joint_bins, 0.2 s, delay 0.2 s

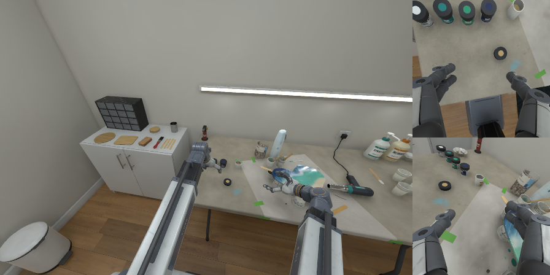R joints 29 85 28 58 -64 -9, 614 -266 157, 70 48 -52, 68 -68 28, 92, tips 0 -57 146, 12 53 147, -12 53 147. L joints -4 98 68 9 -78 86, 614 91 170, 34 -17 -93, -17 -98 12, 92, tips 0 55 146, 12 -54 147, -12 -54 147. Torso joints 579. Camera 48 15 807, 81 15 -57, 18 -98 0

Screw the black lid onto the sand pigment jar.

113 112 146 155 148 113 174 128 127 128 128 128 129 128 128 129 115 117 153 119 130 204 194 128 128 128 128 128 128 128 128 128 128
